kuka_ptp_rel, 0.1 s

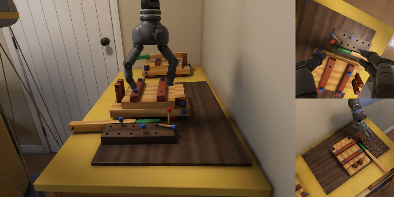R joints 90 51 -112 101 -74 -3 -44, 698 -392 194, -9 -6 -99, -99 -5 9, 98, tips 0 -66 177, 15 55 178, -15 54 178. Torso joints 919. Base. Camera 605 -980 394, 12 91 -40, 98 -17 -8

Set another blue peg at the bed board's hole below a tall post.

PTP_REL {A1 -0.47, A2 0.05, A3 0.72, A4 -0.79, A5 -0.36, A6 0.45, A7 4.73}
GRIP(79.1)
SET_thumb({thumb_x 0.0, thumb_y 2.5, thumb_z 0.0})
SET_index({index_x 0.0, index_y -3.5, index_z -5.0})
SET_middle({middle_x 0.0, middle_y -3.0, middle_z -6.0})
